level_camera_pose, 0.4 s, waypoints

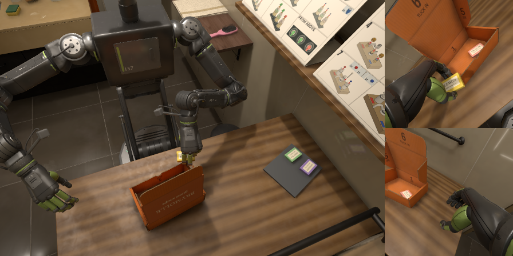R -363 741 283, 36 93 7, 54 -14 -83, 50, tips 15 14 124, 21 79 125, 4 79 125, -12 80 122, -27 81 109. L -3 805 460, -1 100 1, -13 -1 99, 39, tips 15 -18 124, 24 -72 125, 6 -73 125, -10 -42 56, -22 -41 51. Base. Camera 1734, 2 81 59, 100 -3 0
R409685321536593507554486417050t500500500i500500500m500500500r500500500l500500500 L499701365499600501487499599039t500500500i500500500m500500500r500500500l500500500 B500500500

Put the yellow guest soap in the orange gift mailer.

Ri501500500m500501500 L476701346499600500487499599025t501487498i499507499m500505498
